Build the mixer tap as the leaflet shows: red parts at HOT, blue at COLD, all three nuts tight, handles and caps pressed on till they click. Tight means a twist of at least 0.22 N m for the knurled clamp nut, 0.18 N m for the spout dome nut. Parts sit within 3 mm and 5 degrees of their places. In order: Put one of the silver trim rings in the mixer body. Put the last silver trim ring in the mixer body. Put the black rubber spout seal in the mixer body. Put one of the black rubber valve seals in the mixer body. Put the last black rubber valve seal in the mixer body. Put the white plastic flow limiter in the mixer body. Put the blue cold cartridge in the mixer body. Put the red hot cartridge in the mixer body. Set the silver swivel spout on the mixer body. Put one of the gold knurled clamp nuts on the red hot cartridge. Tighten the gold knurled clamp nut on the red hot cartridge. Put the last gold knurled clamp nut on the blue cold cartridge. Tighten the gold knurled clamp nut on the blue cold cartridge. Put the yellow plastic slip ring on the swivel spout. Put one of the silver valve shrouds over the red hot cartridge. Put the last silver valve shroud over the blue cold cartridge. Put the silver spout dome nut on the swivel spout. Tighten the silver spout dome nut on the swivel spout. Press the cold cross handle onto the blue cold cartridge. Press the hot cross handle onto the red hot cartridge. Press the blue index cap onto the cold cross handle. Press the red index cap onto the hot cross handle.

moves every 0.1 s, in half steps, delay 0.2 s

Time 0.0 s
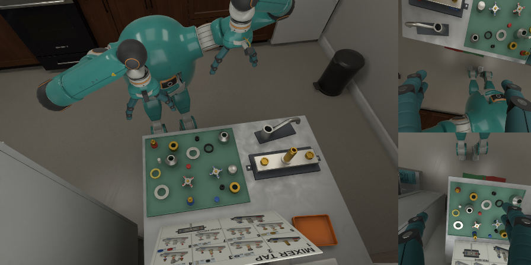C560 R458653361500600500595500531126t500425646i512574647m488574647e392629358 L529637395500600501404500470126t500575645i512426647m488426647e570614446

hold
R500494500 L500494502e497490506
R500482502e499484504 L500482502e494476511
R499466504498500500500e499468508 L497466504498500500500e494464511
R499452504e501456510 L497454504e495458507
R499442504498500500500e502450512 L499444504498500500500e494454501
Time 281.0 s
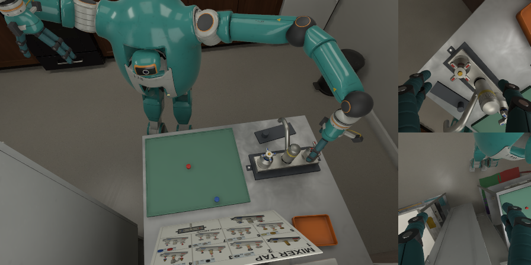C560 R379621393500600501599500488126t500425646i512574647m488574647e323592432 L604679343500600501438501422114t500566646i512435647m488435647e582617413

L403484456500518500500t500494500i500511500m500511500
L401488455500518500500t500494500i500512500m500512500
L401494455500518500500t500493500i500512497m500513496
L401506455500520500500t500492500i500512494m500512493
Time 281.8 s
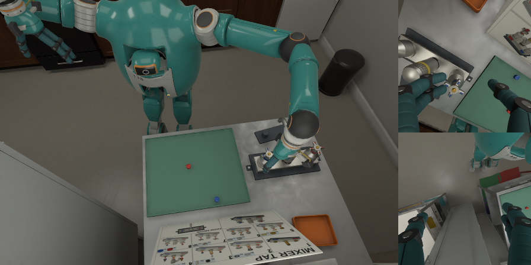C560 R379621393500600501599500488126t500425646i512574647m488574647e323592432 L562678324501600501419502441067t500549646i512464638m488465637e574621398

L413552459500518500500t500490488i500510499m500506499e459528448
L417556462500518502500t500488488i500505500m500505500e457532449
L419560462500518502500t500490492i500505500m500505500
L419556462498518500500t500492496
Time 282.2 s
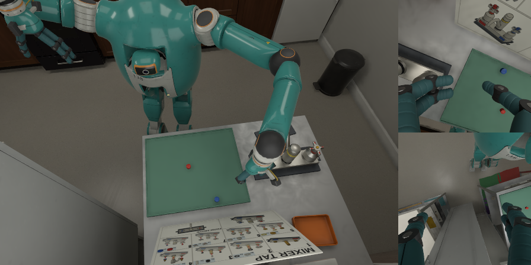C560 R379621393500600501599500488126t500425646i512574647m488574647e323592432 L543689315501600502412502453043t500536635i512476631m488476631e566627386

L419560462498518500500t500494499
L421560462500518500500t500495500
L428556465500518500500t500496500
L445550474498514500500t500495499i500502499m500502499
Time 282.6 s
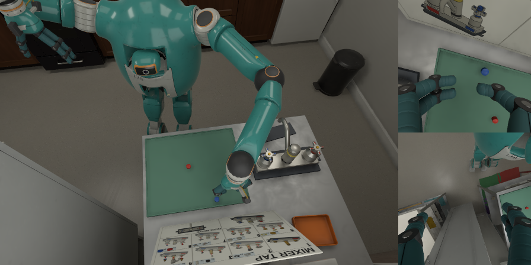C560 R379621393500600501599500488126t500425646i512574647m488574647e323592432 L528700308501600502407501464030t500527629i512479631m488480630e554634376

L466538485498508500500t500499500i500501500m500501500
L487520494t500497499i500504499m500503499
L496508497t500499501i500499501m500499501
hold
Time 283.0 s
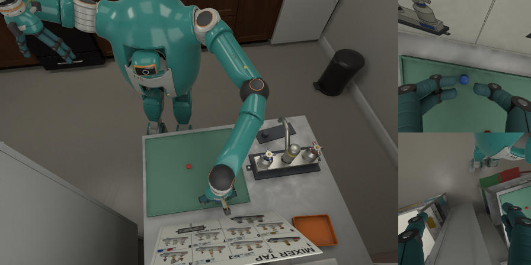C560 R379621393500600501599500488126t500425646i512574647m488574647e323592432 L515711302501600502404501473024t500522629i512481630m488481630e543641370

hold
Li500499500m500499500
hold
L500502502
L501514504498500502500
L503528505
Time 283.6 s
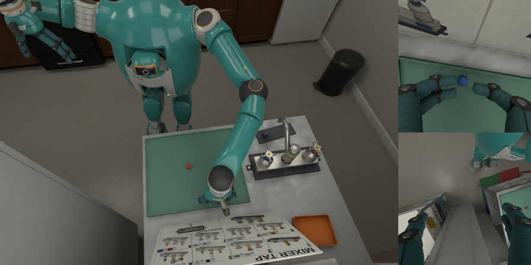C560 R379621393500600501599500488126t500425646i512574647m488574647e323592432 L515712302501600502404501473024t500521630i512480631m488480631e542641369

L501530504498498502500
L500520502
L500510500
hold
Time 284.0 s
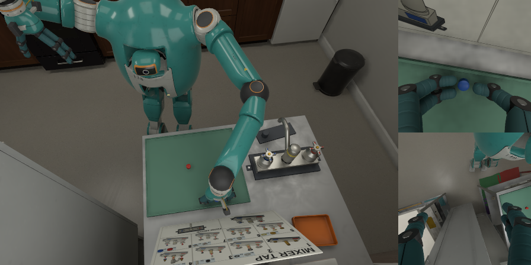C560 R379621393500600501599500488126t500425646i512574647m488574647e323592432 L516717303500600500404500473024t500521630i512480631m488480631e544643370

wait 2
Lt500495500i500505500m500505500
hold
Lt500495500i500505500m500505500
Lt500497500i500505500m500505500
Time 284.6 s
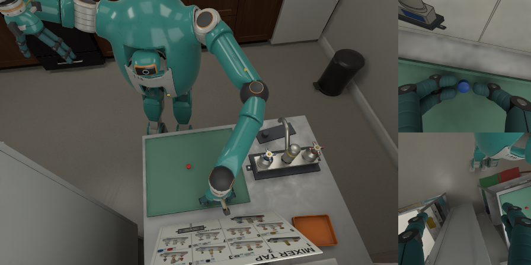C560 R379621393500600501599500488126t500425646i512574647m488574647e323592432 L516717303500600500404500473024t500521630i512480631m488480630e544644370

Lt500497500i500505500m500505500
Lt500497500i500505500m500505500
Lt500502500i500500499m500502500
L500500500t500499498i500502499m500501499
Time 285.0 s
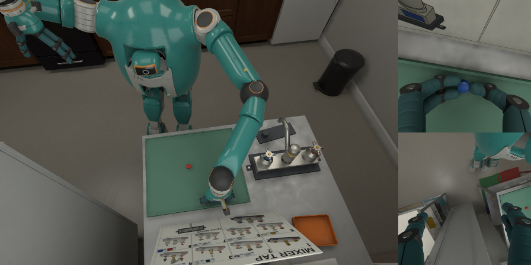C560 R379621393500600501599500488126t500425646i512574647m488574647e323592432 L516717303500600500404500473012t500516630i512486631m488487631e544644370

Lt500497497i500503498m500502498
Li500502499m500501499
L500496500t500497499i500503499m500502499
L500488500
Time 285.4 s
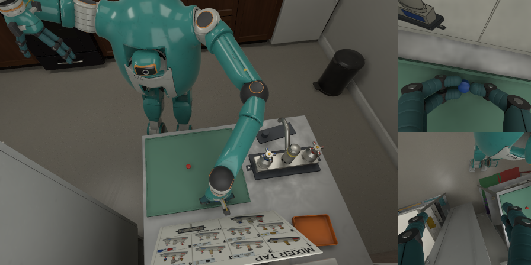C560 R379621393500600501599500488126t500425646i512574647m488574647e323592432 L516717303500600500404500473011t500516629i512487631m488488630e544644370

L507476505
L520464515
L538454528
L556444543
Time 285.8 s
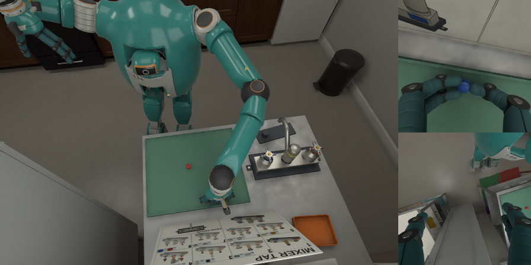C560 R379621393500600501599500488126t500425646i512574647m488574647e323592432 L516715303500600500404500473010t500515629i512487631m488488630e545643371

L569442553
L573440555
L573440555
L573440553
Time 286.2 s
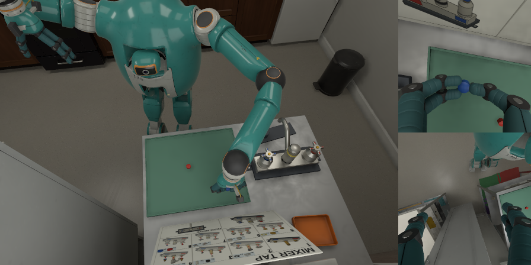C560 R379621393500600501599500488126t500425646i512574647m488574647e323592432 L527703311500600499404500473010t500515629i512487631m488488630e558635379

L575444555
L577448556
L580458558502500500500
L580474558
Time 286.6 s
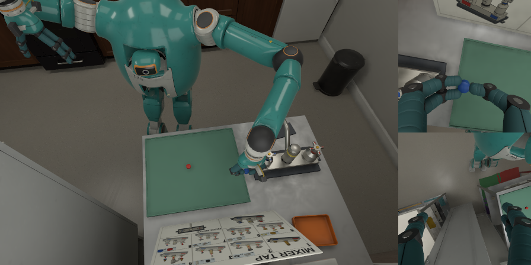C560 R379621393500600501599500488126t500425646i512574647m488574647e323592432 L543690323500600499404500473010t500515629i512487631m488488630e571627392

L567490550
L547508535
L526514518502500500500
hold
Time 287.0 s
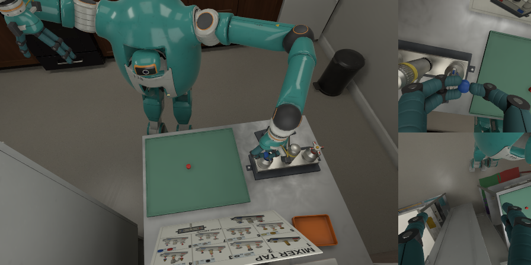C560 R379621393500600501599500488126t500425646i512574647m488574647e323592432 L560684335500600499404500473010t500515629i512487631m488488630e579620407

L502502500
hold
hold
L502502500501500496500
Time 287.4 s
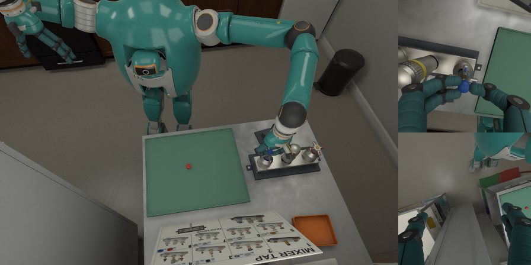C560 R379621393500600501599500488126t500425646i512574647m488574647e323592432 L563685337500600500404500473010t500515629i512487631m488488630e580619409

L502506500501500492500
L500508500501500490500
L500508500499500492500
L500508500
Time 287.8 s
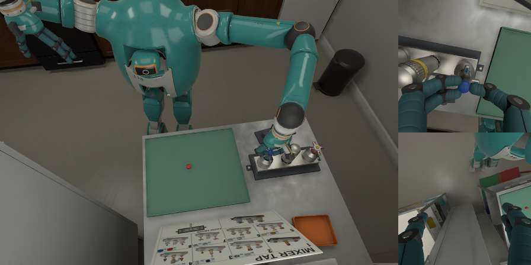C560 R379621393500600501599500488126t500425646i512574647m488574647e323592432 L564686337503600501404503473010t500515629i512487631m488488630e580619409

L502510500
L500510500
L500510500i500504498
hold
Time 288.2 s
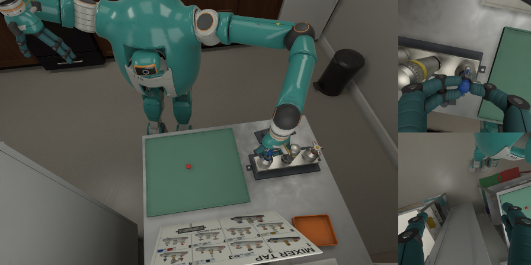C560 R379621393500600501599500488126t500425646i512574647m488574647e323592432 L564688337506600500404506473010t500515629i512488631m488488630e580620408

hold
Lt500499500i500503498
Li500501500m500501500
Lt500501500i500499500m500499500
Lt500502500i500498500m500497500
Lt500504500i500496500m500496500
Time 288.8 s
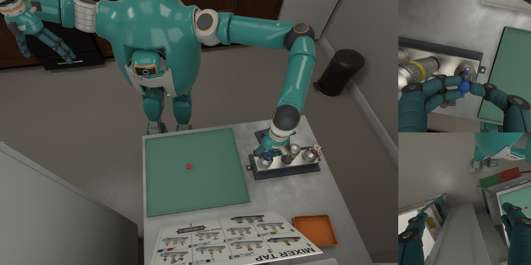C560 R379621393500600501599500488126t500425646i512574647m488574647e323592432 L564689337506600500404506473010t500515629i512488631m488488630e580620408

Lt500505501i500495500m500495500
Lt500507501i500492500m500493500
L500502500t500506502i500493500
Li500496500
